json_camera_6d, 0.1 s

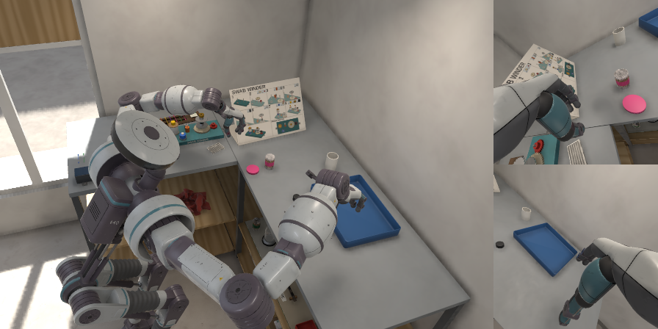R 337 174 1454, -4 75 66, 83 -34 44, 119, tips 21 -14 152, 30 130 154, 6 130 155. L -66 -164 2062, -5 75 66, -80 37 -48, 37, tips 22 -30 153, 33 -87 154, 9 -87 154. Base. Camera 1387, 4 -75 -66
{"right": {"position": [0.337, 0.174, 1.454], "rotation": [-0.560, -0.561, 0.610, 0.828, -0.343, 0.444], "gripper": 0.119, "thumb": [0.021, -0.014, 0.152], "index": [0.030, 0.130, 0.154], "middle": [0.006, 0.130, 0.155]}, "left": {"position": [-0.066, -0.164, 2.062], "rotation": [0.600, 0.549, -0.582, -0.799, 0.366, -0.478], "gripper": 0.037, "thumb": [0.022, -0.030, 0.153], "index": [0.033, -0.087, 0.154], "middle": [0.009, -0.087, 0.154]}, "base": [0.000, 0.000, 0.000]}

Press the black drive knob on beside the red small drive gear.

{"right": {"position": [0.337, 0.174, 1.454], "rotation": [-0.560, -0.562, 0.608, 0.827, -0.344, 0.444], "gripper": 0.119, "thumb": [0.021, -0.014, 0.152], "index": [0.030, 0.130, 0.154], "middle": [0.006, 0.130, 0.155]}, "left": {"position": [-0.027, -0.130, 2.035], "rotation": [0.557, 0.565, -0.608, -0.829, 0.339, -0.444], "gripper": 0.037, "thumb": [0.022, -0.029, 0.153], "index": [0.033, -0.087, 0.154], "middle": [0.009, -0.087, 0.154]}, "base": [0.000, 0.000, 0.000]}
